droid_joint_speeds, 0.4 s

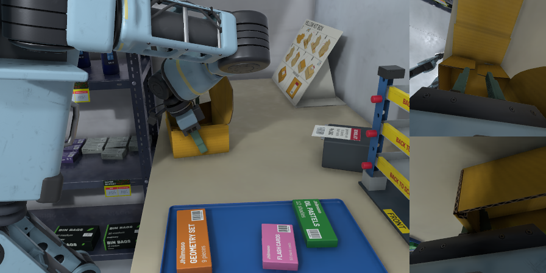R joints 97 10 -114 102 52 -82 128, 426 -33 25, 36 -16 -92, 42 91 0, 9. L joints 83 32 -72 89 67 -92 -61, 519 171 86, 1 0 -100, 91 -41 1, 38. Torso joints 460. Base. Camera -72 -806 454, 50 77 -40, 82 -56 -5

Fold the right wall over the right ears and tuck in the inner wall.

[0.02, -0.09, -0.11, 0.00, -0.18, -0.12, 0.16, 0.93, 0.00, 0.00, 0.00, 0.00, 0.00, 0.00, 0.00, 0.65, -0.001, 0.000, 0.000, 0.000]
